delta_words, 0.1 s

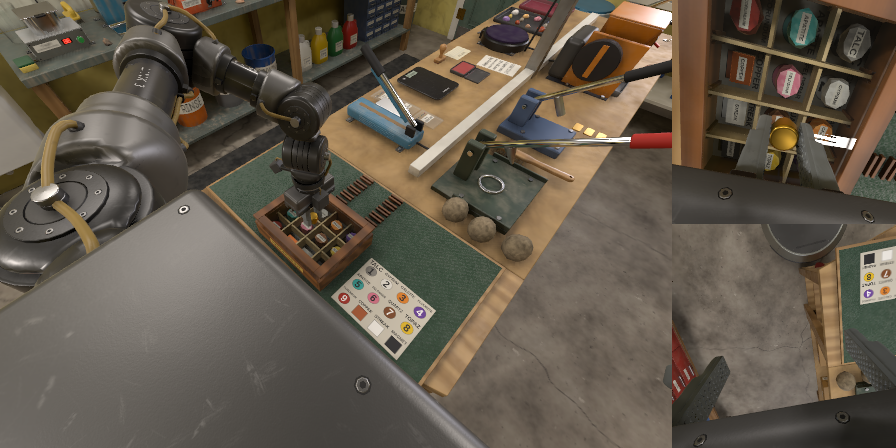R 340 276 -7, 0 100 0, -74 0 67, 110. L -58 581 424, 0 100 0, 70 0 71, 25. Base. Head 42 55. Camera 691, 0 82 57, 100 0 0

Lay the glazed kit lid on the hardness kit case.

R right 0 L left 4 down 7 cw 1 tipleft 1 close 25 B500500500
